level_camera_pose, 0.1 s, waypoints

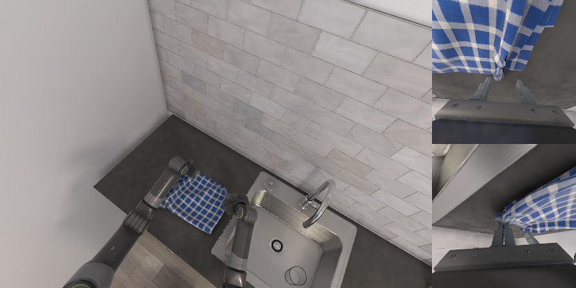R 117 1037 398, -28 71 65, -92 0 -40, 2. L -63 1048 544, 25 89 39, -84 1 54, 55. Camera 1267, 5 83 56, 100 -6 0
R529759350472571565408500460002 L484762386525589539416501554055

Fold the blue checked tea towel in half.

R529759350472571565408500460000 L488765387525588540416500554042
